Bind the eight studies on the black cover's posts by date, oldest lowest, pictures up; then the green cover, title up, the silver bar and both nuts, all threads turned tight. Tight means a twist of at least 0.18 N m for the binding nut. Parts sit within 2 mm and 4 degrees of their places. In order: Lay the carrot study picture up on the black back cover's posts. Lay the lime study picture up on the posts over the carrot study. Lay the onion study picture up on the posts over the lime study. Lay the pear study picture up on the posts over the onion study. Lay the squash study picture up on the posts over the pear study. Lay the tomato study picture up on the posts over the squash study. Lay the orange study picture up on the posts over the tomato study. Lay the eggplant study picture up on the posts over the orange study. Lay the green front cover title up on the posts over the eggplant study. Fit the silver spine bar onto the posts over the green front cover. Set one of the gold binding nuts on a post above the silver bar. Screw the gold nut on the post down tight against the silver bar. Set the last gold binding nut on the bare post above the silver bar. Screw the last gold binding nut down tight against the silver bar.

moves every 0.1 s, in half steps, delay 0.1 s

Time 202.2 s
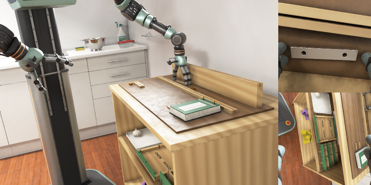C516 R416546487548570553576436515126t500425646i512574647m488574647e335514514 L552592605500600500460500592115t500566646i512435647m488433647e490488627

Lt500496500i500504500
Lt500499500i500504500m500504500
Lt500505500i500499500m500504500
Lt500503500i500501500m500501500
Lt500497501i500504501m500503501
Lt500491501i500507501m500505501
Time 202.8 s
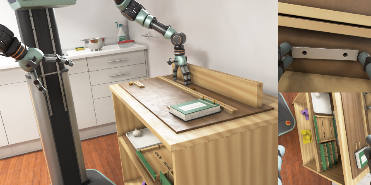C516 R416546487548570553576436515126t500425646i512574647m488574647e335514514 L552592605500600500460500592110t500566646i512438647m488438647e490488627

Lt500489501i500509501m500507501
hold
Lt500495500m500504500
Lt500497500i500506500m500502500
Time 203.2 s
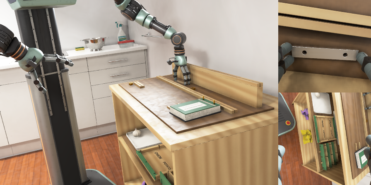C516 R416546487548570553576436515126t500425646i512574647m488574647e335514514 L552592605500600500460500592104t500562646i512440647m488441647e490488627

hold
Lt500496501i500505501
Lt500493501i500506501m500504500
L495498511500502500500
L490498533500506500500
